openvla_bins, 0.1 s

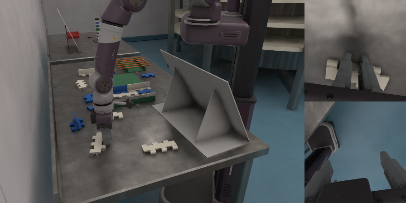R 215 -599 1536, 0 90 44, 22 -43 88, 94. L -163 137 864, 1 89 45, 11 45 -89, 18. Base. Camera 520, 0 -90 -44

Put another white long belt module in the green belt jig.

128 128 128 128 128 128 255 128 125 126 128 128 128 0 128 128 128
